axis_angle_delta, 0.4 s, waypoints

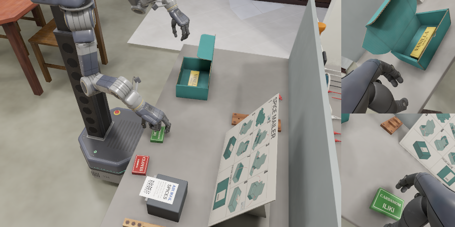R 422 -387 51, 0 0 -100, 100 5 0, 78, tips 15 0 124, 24 93 126, 7 93 125, -10 40 66, -21 39 59. L 383 187 137, 0 0 -100, -91 42 0, 31, tips 15 -24 124, 23 -70 125, 6 -70 125, -10 -41 66, -22 -39 60. Base. Camera 698 -1132 942, -19 67 -72, 97 26 -1

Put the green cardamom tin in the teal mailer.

right position: 0.7 0.0 -1.5; rotation: -0.01 0.02 1.00 3.8; gripper: 6.7; thumb: 0.0 0.6 0.0; index: 0.0 -0.4 0.0; middle: 0.0 -0.5 0.0; ring: 0.0 0.1 0.0; little: 0.0 0.0 0.0
left position: 0.0 0.1 0.0; rotation: 0.64 0.09 -0.76 0.2; gripper: 3.1; thumb: 0.1 -0.1 0.0; index: 0.1 0.0 0.0; middle: 0.0 0.0 0.0; ring: 0.0 0.0 0.0; little: 0.0 0.0 -0.1
base: 0.0 0.0 0.0
